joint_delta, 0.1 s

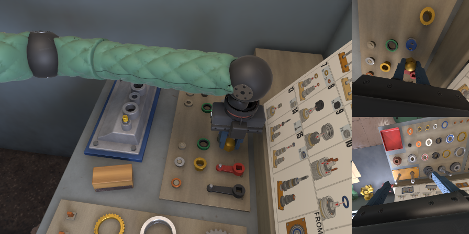R joints 109 42 -88 118 -71 96 -103, 633 -105 400, 0 0 -100, 0 100 0, 110. L joints 46 51 -39 86 63 -101 -70, 831 511 50, 0 -1 -100, 100 -1 0, 25. Torso joints 667. Base. Camera 710 112 601, -2 65 -76, 100 6 2

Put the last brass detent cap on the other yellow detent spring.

L511515507526519476563475
